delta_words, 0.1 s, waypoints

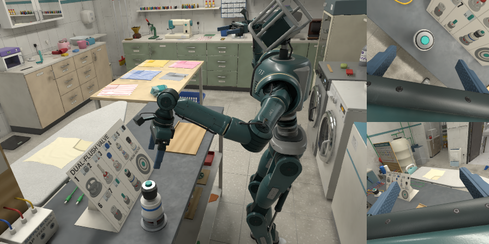R 214 245 1556, -95 7 -30, -30 -3 95, 110. L -129 516 757, -31 95 -8, -25 0 97, 110. Base. Camera 817, -3 46 89, 100 6 0

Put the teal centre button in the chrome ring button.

done
